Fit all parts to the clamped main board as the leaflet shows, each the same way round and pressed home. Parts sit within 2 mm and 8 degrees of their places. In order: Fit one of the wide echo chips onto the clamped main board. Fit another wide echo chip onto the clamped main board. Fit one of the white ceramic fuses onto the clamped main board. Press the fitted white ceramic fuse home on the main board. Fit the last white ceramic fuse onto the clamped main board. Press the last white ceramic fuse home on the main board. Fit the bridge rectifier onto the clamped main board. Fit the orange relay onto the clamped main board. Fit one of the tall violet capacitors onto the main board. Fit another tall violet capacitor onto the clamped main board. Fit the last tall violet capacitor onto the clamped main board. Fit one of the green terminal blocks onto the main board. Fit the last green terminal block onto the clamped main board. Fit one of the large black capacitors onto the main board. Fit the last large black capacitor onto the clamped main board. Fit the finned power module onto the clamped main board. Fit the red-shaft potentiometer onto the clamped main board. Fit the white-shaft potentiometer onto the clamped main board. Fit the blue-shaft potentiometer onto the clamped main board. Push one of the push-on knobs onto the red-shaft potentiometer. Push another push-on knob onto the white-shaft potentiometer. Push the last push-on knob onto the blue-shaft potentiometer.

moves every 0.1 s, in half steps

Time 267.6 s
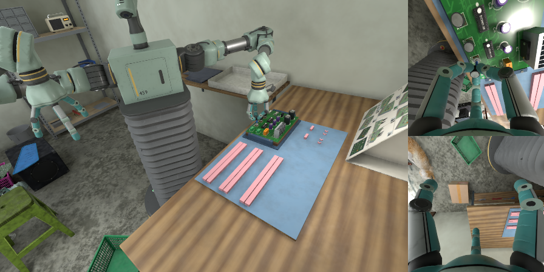C536 R384580384500600500596500527142t500418647i571541647m429541647e320548396 L549636460500600500586500449011t500509645i511493645m484491647e567565526

Lt498491495
Lt498491495i483504491
Lt498491495
Lt498491495m527512482
Lt498491495
L498498499t498491495m528511482
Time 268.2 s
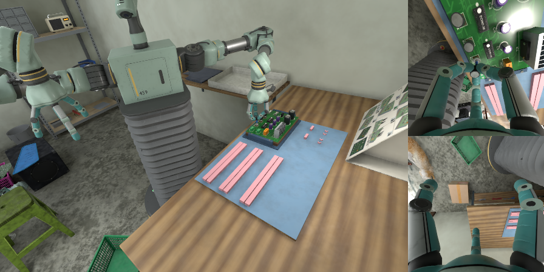C536 R384580384500600500596500527142t500418647i571541647m429541647e320548396 L549636460500600500586500449011t500510645i511493645m484491647e567565526

Lt498491495
Lt498492495
Lt498492495
Lt498492496
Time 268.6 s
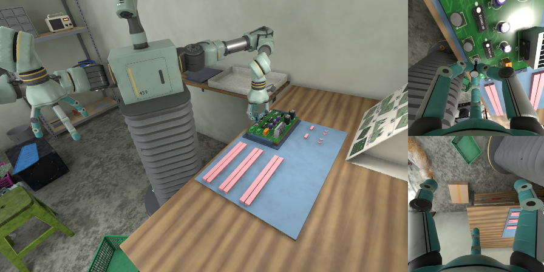C536 R384580384500600500596500527142t500418647i571541647m429541647e320548396 L549636459500600500586500449011t500510645i512494645m485490647e568565526

Lt498492496i482502491m526513482
Lt498492496
Lt498492496
Lt498492496
Lt498492496i481501492
